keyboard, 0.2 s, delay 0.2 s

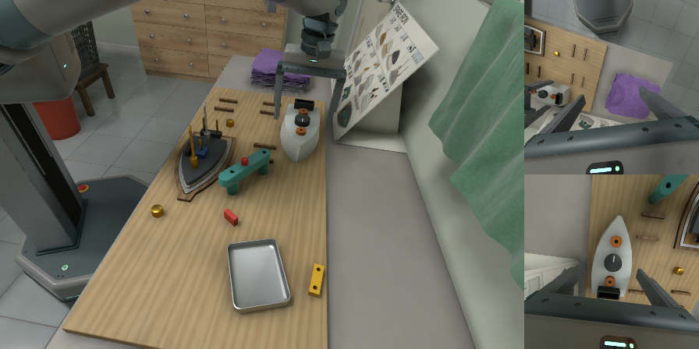R 127 379 629, 0 100 0, -99 0 17, 120. L 17 186 908, 0 100 0, -28 0 96, 128. Base. Camera 448, 4 68 73, 100 -6 0

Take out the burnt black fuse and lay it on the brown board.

R> a30 r27 s14 e10 x40
